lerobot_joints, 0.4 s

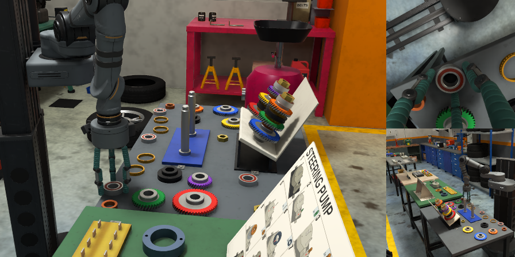R joints 68 1 58 138 4 -19 -64, 203 -363 -25, 0 0 -100, 0 100 0, 63. Torso joints 825. Base. Camera 216 -1430 583, 18 91 -38, 98 -19 2
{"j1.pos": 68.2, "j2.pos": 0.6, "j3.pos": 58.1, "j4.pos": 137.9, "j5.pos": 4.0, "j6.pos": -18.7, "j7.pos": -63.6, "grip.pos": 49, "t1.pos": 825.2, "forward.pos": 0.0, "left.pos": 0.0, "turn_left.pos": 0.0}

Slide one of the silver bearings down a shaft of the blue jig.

{"j1.pos": 68.0, "j2.pos": 0.6, "j3.pos": 57.1, "j4.pos": 138.8, "j5.pos": 4.1, "j6.pos": -18.6, "j7.pos": -63.3, "grip.pos": 36, "t1.pos": 825.3, "forward.pos": 0.0, "left.pos": -0.2, "turn_left.pos": 0.0}
